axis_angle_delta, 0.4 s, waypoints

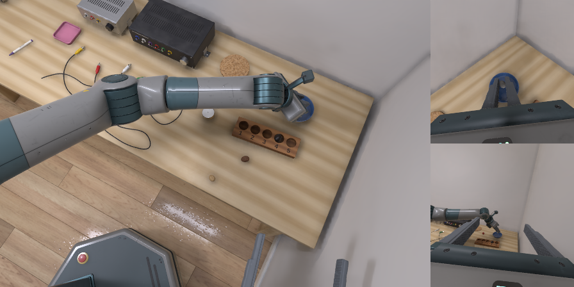R 615 23 343, 56 82 -8, 83 -56 -2, 128. L 853 393 58, 61 12 -78, 20 -98 0, 17. Camera 486 75 883, 9 31 -95, 96 -30 -1

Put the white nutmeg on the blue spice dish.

right position: 0.0 0.0 0.0; rotation: 0.66 -0.75 -0.05 0.1
left position: 0.1 0.0 -3.0; gripper: 1.4
